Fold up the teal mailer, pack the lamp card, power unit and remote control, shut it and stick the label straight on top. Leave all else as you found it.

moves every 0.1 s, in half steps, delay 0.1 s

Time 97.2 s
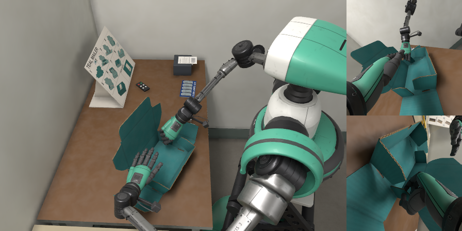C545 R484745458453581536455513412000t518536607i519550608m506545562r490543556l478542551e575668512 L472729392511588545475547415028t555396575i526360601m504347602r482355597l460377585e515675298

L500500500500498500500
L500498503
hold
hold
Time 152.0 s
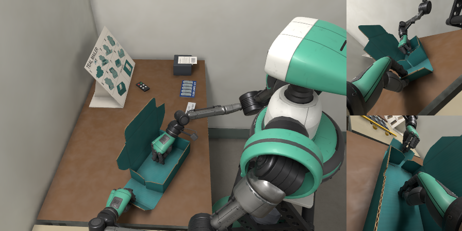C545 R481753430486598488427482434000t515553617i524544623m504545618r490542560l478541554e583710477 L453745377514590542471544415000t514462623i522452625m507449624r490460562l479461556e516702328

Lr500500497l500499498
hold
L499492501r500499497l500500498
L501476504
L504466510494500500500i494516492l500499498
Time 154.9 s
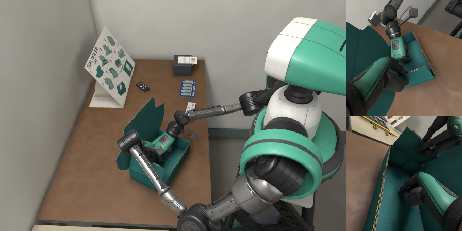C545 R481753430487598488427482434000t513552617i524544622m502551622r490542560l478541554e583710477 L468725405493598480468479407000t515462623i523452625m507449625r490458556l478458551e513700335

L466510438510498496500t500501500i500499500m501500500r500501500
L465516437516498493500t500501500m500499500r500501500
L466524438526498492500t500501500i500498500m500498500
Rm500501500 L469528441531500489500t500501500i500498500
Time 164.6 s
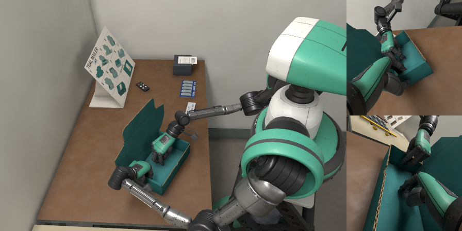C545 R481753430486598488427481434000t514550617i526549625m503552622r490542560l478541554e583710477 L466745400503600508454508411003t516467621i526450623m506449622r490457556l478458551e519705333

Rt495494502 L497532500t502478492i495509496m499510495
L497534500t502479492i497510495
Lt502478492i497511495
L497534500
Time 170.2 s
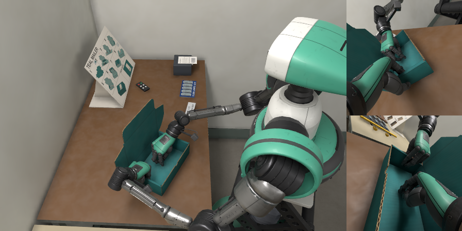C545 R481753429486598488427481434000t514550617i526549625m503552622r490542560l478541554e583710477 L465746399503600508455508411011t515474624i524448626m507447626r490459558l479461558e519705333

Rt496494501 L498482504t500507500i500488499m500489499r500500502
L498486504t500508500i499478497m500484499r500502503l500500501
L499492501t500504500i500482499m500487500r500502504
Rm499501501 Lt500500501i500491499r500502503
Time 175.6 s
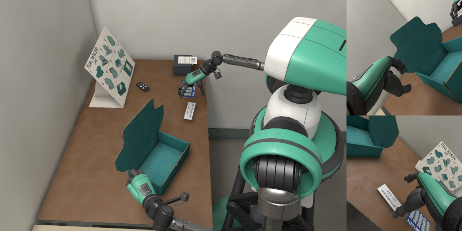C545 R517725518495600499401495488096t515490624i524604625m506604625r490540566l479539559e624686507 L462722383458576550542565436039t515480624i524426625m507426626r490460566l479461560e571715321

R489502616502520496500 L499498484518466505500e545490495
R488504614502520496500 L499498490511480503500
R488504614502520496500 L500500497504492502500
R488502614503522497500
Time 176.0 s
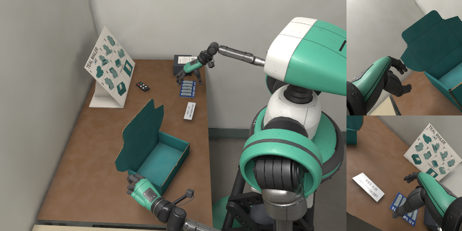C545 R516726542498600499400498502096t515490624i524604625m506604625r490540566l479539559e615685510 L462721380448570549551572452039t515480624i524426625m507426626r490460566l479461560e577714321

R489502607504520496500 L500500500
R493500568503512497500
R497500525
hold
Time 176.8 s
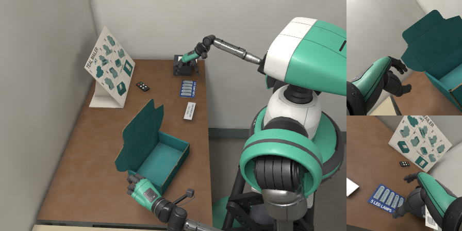C545 R515732561501600500401501513096t515490624i524604625m506604625r490540566l479539559e605686510 L462721380447570549551572452039t515480624i524426625m507426626r490460566l479461560e577714321

R504586504
R503562503
R500544500
R500534500
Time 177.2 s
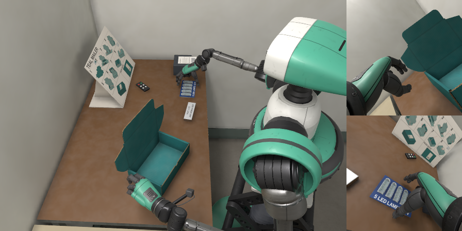C545 R516748562501600500401501514096t515490624i524604625m506604625r490540566l479539559e602690507 L462721380447570549551572452039t515480624i524426625m507426626r490460566l479461560e577714321

R500530500
R500520500
hold
hold
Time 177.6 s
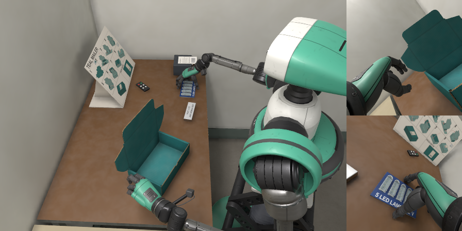C545 R516753562500600500401500514096t515490624i524604625m507604625r490540566l479539559e601691506 L462721380447570549551572452039t515480624i524426625m507426626r490460566l479461560e577714321

hold
R501496499t500505501i500496501m500496501
R501490499t500507501i500494501m500494501
R500488500
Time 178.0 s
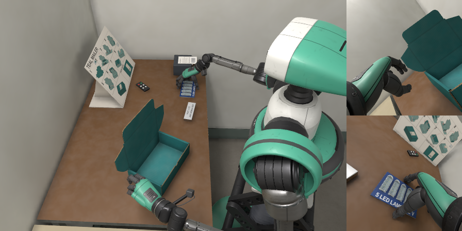C545 R516752561500600500401500514095t515492624i524602625m506602625r490540566l479539559e602691506 L462721380447570549551572452039t515480624i524426625m507426626r490460566l479461560e577714321

Rt500504500i500496500m500496500
Rt500504500i500497500m500496500
Ri500497500m500496500
R500500500t500504500i500497500m500496500
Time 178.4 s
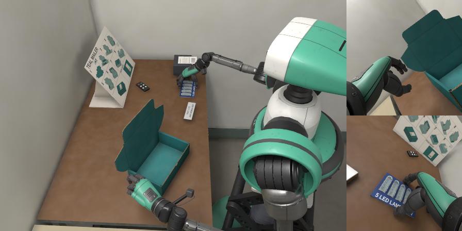C545 R516751561500600500401500514082t515499625i524596626m506596626r490540566l479539559e602691506 L462721380447570549551572452039t515480624i524426625m507426626r490460566l479461560e577714321

Rt500504500i500497500m500496500
Ri500497500m500496500
Rt500503500i500497500m500495500
Rt500503500i500497500m500495500
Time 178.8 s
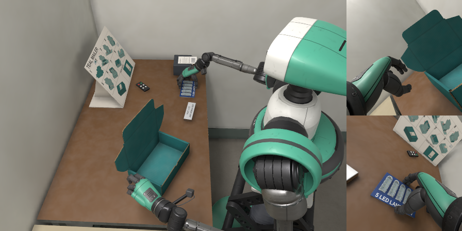C545 R516751561501600500401500514073t515503625i524592626m506591626r490540566l479539559e602691506 L462721380447570549551572452039t515480624i524426625m507426626r490460566l479461560e577714321

Rt500504500i500497500m500495500
Ri500497500m500495500
Rt500503500i500497500m500495500
Rt500503500i500497500m500500499
Rt500504500i500497500
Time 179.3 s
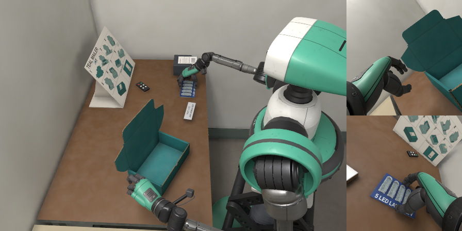C545 R516751561501600500401501514065t515507625i524587626m506587625r490540566l479539559e602691506 L462721380447570549551572452039t515480624i524426625m507426626r490460566l479461560e577714321

R500500500i500497500m500501500
R500492500t500504500i500502500
R500480500t500504500
R500460500t500504500
R500444500t500504500i500502500
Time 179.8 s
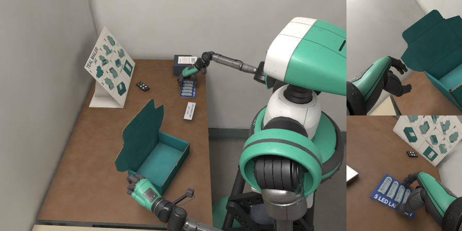C545 R516749561501600500401501514062t515511625i524588626m506588626r490540566l479539559e603690507 L462721380447570549551572452039t515480624i524426625m507426626r490460566l479461560e577714321

R500428500t500504500
R500416500t500503500i500502500
R500408500t500503500
R500412500t500503500i500502500
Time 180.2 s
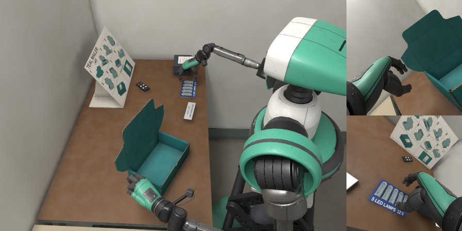C545 R516733561500600500401500514059t515515625i524590626m506588626r490540566l479539559e606685510 L462721380447570549551572452039t515480624i524426625m507426626r490460566l479461560e577714321

R500444500i500502500
R500478500t500503500
Ri500502500
R500500500t500503500
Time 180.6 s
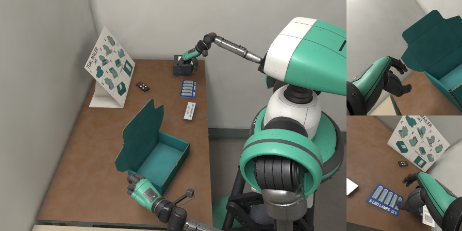C545 R516724561500600500401500514057t516518625i524592626m506588626r490540566l479539559e607683512 L462721380447570549551572452039t515480624i524426625m507426626r490460566l479461560e577714321

Ri500502500
Rt499502500i500502500
Rt499502500
Rt500503500i500502500
hold
Rt500502500i500502500
Rt500503500
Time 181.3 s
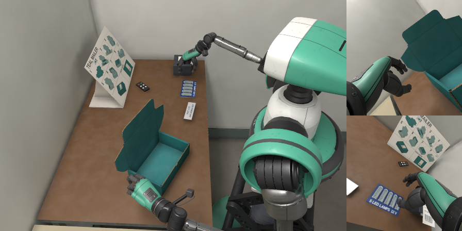C545 R516724561500600500401500514053t515524625i524597626m506588626r490540566l479539559e607683512 L462721380447570549551572452039t515480624i524426625m507426626r490460566l479461560e577714321

Ri500502500
hold
Rt500503500i500502500
hold
Rt500503500i500501500
Rt500503500i500501500
hold
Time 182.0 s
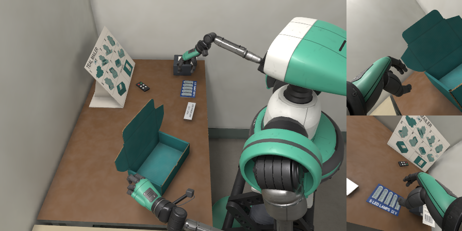C545 R516724561500600500401500514050t515529625i524600626m506588626r490540566l479539559e607683512 L462721380447570549551572452039t515480624i524426625m507426626r490460566l479461560e577714321

Rt500503500i500501500
hold
Rt499502500i500501500
Rt499502500
Ri500501500
Rt500502500i500502500
Rt500503500
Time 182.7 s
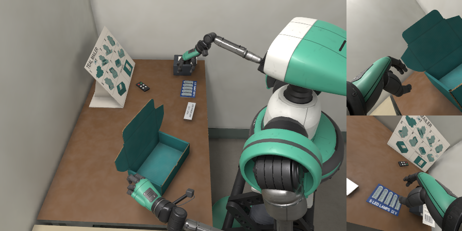C545 R516724561500600500401500514047t515533625i524602626m506588626r490540566l479539559e607683512 L462721380447570549551572452039t515480624i524426625m507426626r490460566l479461560e577714321

hold
Rt500503500
Rt500503500
Rt500503500
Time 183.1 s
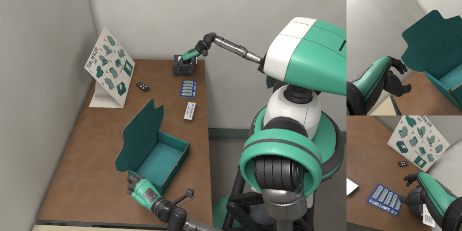C545 R516724561500600500401500514044t515536625i524603625m506588626r490540566l479539559e607683512 L462721380447570549551572452039t515480624i524426625m507426626r490460566l479461560e577714321

R500502500t500488500i500487502m500492499
R499518499t500471500i499482501m500498500
R499538499t500467500i499490500m500505500
R497548497501500499500t500475499i500500499m500509500
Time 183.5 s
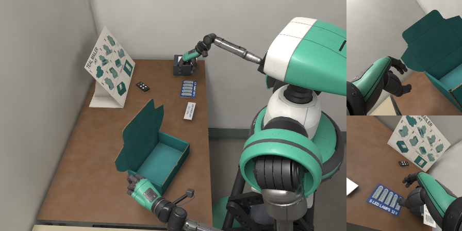C545 R515727561500600500401500514058t515514625i523588626m506586625r490540566l479539559e606684511 L462721380447570549551572452039t515480624i524426625m507426626r490460566l479461560e577714321

R499550499
R496548498
R497548500499500499500
R496544498
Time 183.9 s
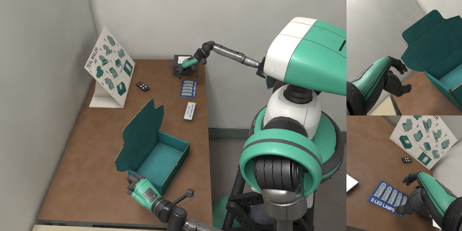C545 R515738561501600500401501514075t515501624i524592626m506592625r490540566l479539559e604687509 L462721380447570549551572452039t515480624i524426625m507426626r490460566l479461560e577714321

R499542499
R500538497
R501532499501500499500
R500528500
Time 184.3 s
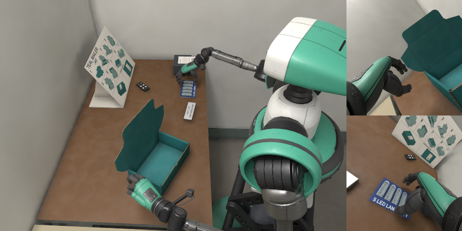C545 R515746561502600500401502514076t515501624i524592626m506592625r490540566l479539559e602690507 L462721380447570549551572452039t515480624i524426625m507426626r490460566l479461560e577714321

R499524501
R499524499
R500522500
R500514500
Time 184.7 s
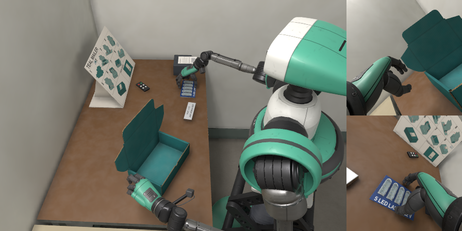C545 R515751561503600500401502514076t515501624i524592626m506592625r490540566l479539559e601691506 L462721380447570549551572452039t515480624i524426625m507426626r490460566l479461560e577714321

R500504500
hold
hold
R500500500501500504500t500504500i500498500m500497500
R501502501501500507500t500506500i500496500m500495500
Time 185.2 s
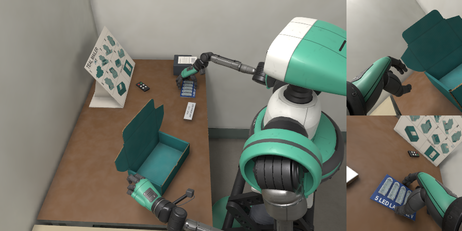C545 R515751561501600501401501514075t515502624i524592626m506592625r490540566l479539559e601691506 L462721380447570549551572452039t515480624i524426625m507426626r490460566l479461560e577714321

R503502500500500506500t500506500i500496500m500495500
Rt500506500i500496500m500495500
Rt500507500i500496500m500495500
Ri500496500m500495500
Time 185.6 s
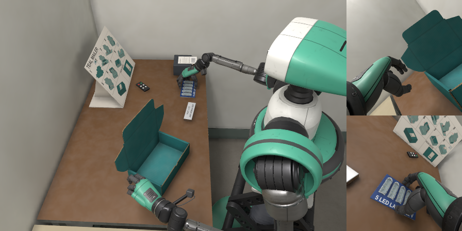C545 R515751561499600501401499514067t515504624i524586626m506585625r490540566l479539559e602692506 L462721380447570549551572452039t515480624i524426625m507426626r490460566l479461560e577714321

Ri500496500m500495500
Rt500507501i500495500m500501500
Ri500495500m500501500
Ri500495500
Rt500505500i500501500
Ri500501500
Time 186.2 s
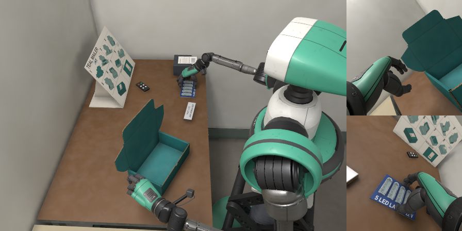C545 R515751561499600501401499514061t515507625i524582626m506585625r490540566l479539559e602692506 L462721380447570549551572452039t515480624i524426625m507426626r490460566l479461560e577714321

hold
Rt500505500
Rt500505500
Rt500505500
R499504499t500505500
R499496499t500505500
R499488499t500505500
R500478500t500505500
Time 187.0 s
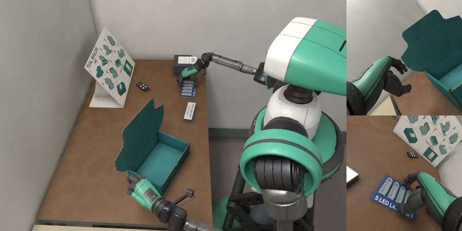C545 R515750561499600501401499514056t515512624i524583626m506585625r490540566l479539559e602691506 L462721380447570549551572452039t515480624i524426625m507426626r490460566l479461560e577714321

R500468500t500504500
R500442500t500504500
R500418500t500504500
R500404500
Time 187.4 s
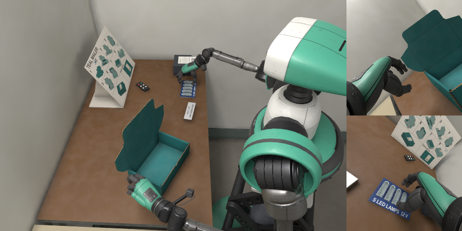C545 R515739561499600501401499514052t515517624i524583626m506585625r490540566l479539559e605688508 L462721380447570549551572452039t515480624i524426625m507426626r490460566l479461560e577714321

R500408500t500503500e514466520
R500440500t500503500
Rt500503500
Rt500503500
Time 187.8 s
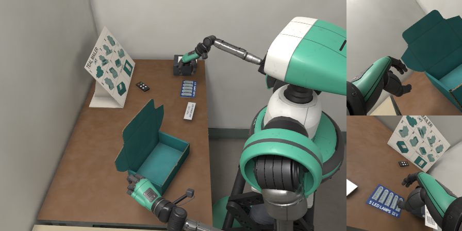C545 R515727561499600501401499514048t515520624i524583626m506585625r490540566l479539559e607684511 L462721380447570549551572452039t515480624i524426625m507426626r490460566l479461560e577714321

R500500500t500503500
Rt500503500
Rt500503500
Rt500503500
Rt500503500
Rt500503500
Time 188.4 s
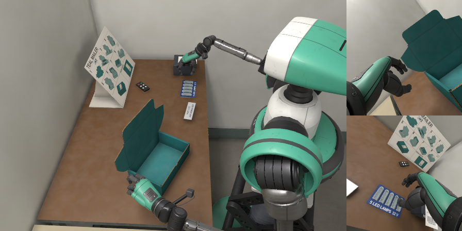C545 R515727561499600501401499514044t515525624i524583626m506585625r490540566l479539559e607684511 L462721380447570549551572452039t515480624i524426625m507426626r490460566l479461560e577714321

Rt499503500
Rt499503500
Rt500503500
Rt500503500
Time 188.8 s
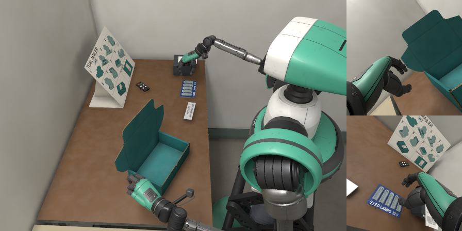C545 R515727561499600501401499514040t515529624i524583626m506585625r490540566l479539559e607684511 L462721380447570549551572452039t515480624i524426625m507426626r490460566l479461560e577714321

Rt500503500
hold
Rt500502500
Rt500502500
Rt500503500
hold
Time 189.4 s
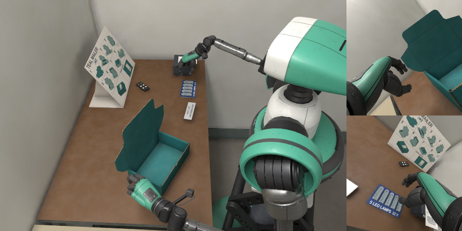C545 R515727561499600501401499514036t515533624i524583626m506585625r490540566l479539559e607684511 L462721380447570549551572452039t515480624i524426625m507426626r490460566l479461560e577714321

Rt500503500
Rt500503500
hold
Rt500503500
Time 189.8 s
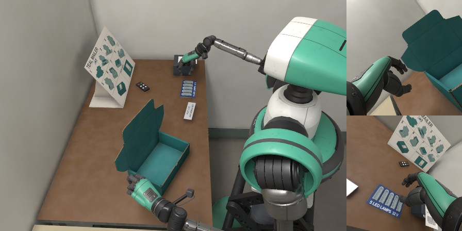C545 R515727561499600501401499514032t515536624i524583626m506585625r490540566l479539559e607684511 L462721380447570549551572452039t515480624i524426625m507426626r490460566l479461560e577714321

Rt500503500
Rt500503500
Rt500503500
Rt500503500
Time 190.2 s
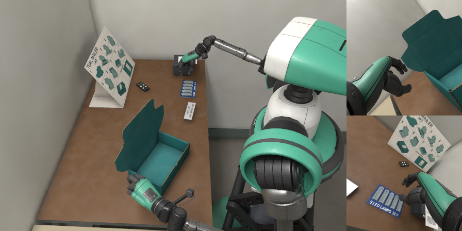C545 R515727561499600501401499514029t515540625i524583626m506585625r490540566l479539559e607684511 L462721380447570549551572452039t515480624i524426625m507426626r490460566l479461560e577714321

Ri500499500m500499500
Rt500507497i499494499m500494499r500501499l500500499
R500500500t499486500i500488500m500486500r500501500l501500500
R500510500t499474500i500495500m500494500
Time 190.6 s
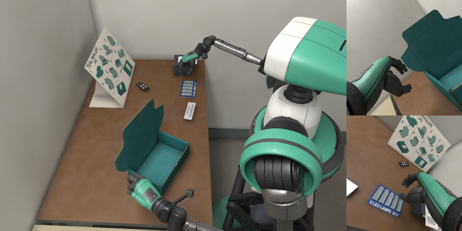C545 R515727561499600501401499514020t516544623i524579625m506581625r490540565l478539559e607684511 L462721380447570549551572452039t515480624i524426625m507426626r490460566l479461560e577714321

R503522500t500469501i500505500m500504500r500500501l500500501
R504530499t500474500i500514500m500513500
R504530499t500479500i500517500m500516500
R503530500t500481500i500517500m500517500
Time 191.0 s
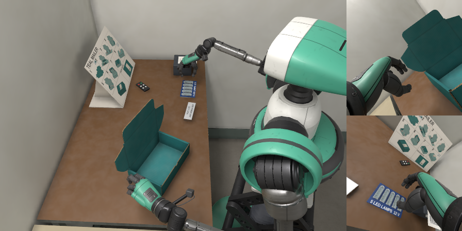C545 R515731561499600501401499514058t515511624i524584626m506584625r490540566l478539560e607685510 L462721380447570549551572452039t515480624i524426625m507426626r490460566l479461560e577714321

R503528500t500482499i500517499m500518500
R503528500t500486498i500513499m500514500
R503528500
R501530499
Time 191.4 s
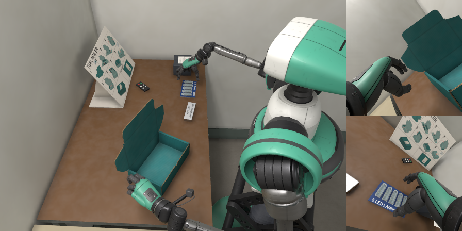C545 R516737561499600500401499514096t515490623i524605625m507605625r490540566l478539560e607687509 L462721380447570549551572452039t515480624i524426625m507426626r490460566l479461560e577714321

R503530497
R504528499
R503526500
R501526501
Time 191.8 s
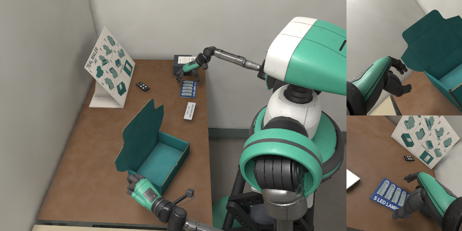C545 R516743560499600500401499514096t515488623i524606624m507606625r490540566l478539560e606689507 L462721380447570549551572452039t515480624i524426625m507426626r490460566l479461560e577714321

R500526500
R500526500
R500526500
R500524500
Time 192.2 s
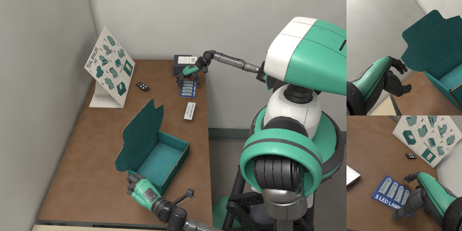C545 R517749561499600500401499514096t515488623i524606624m507606625r490540566l478539560e605691506 L462721380447570549551572452039t515480624i524426625m507426626r490460566l479461560e577714321

R500522500
R500514500
hold
hold
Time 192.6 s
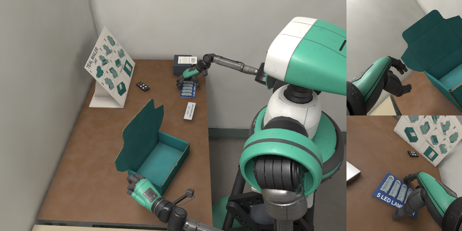C545 R516753561499600500401499514096t515488623i524606624m507606625r490540566l478539560e603692506 L462721380447570549551572452039t515480624i524426625m507426626r490460566l479461560e577714321

R501500499
hold
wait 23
Rt500510502i500494501m500496500
Rt500511502i500492501m500495500
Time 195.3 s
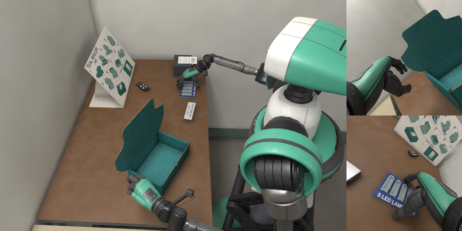C545 R517753560499600501401499514096t515488623i524605624m507606625r490540566l478539560e604692506 L462721380447570549551572452039t515480624i524426625m507426626r490460566l479461560e577714321

R500498500m500495500
Rt500505500i500495500m500495500
Rt500504500i500495500m500495500
Ri500495500m500495500
